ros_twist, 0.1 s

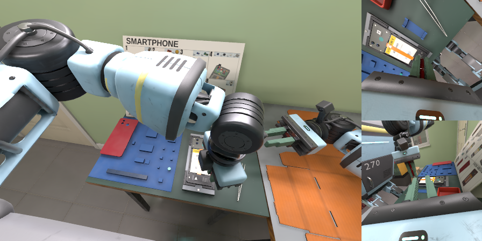R 477 -191 112, -32 95 0, 95 32 0, 20. L 372 -51 69, 0 1 -100, -95 -32 0, 10. Base. Head 9 49. Camera 223 12 439, 65 10 -75, 15 -99 0

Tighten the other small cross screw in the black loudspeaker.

right_twist: {linear: {x: 0.000, y: 0.000, z: 0.000}, angular: {x: 0.00, y: 0.00, z: 0.00}}
right_gripper: {position: 0.020}
left_twist: {linear: {x: 0.002, y: 0.000, z: 0.030}, angular: {x: 0.00, y: 0.00, z: -0.38}}
left_gripper: {position: 0.000}
cmd_vel: {linear: {x: 0.000, y: 0.000}, angular: {z: 0.00}}
head: {pan: 0.00, tilt: 0.00}
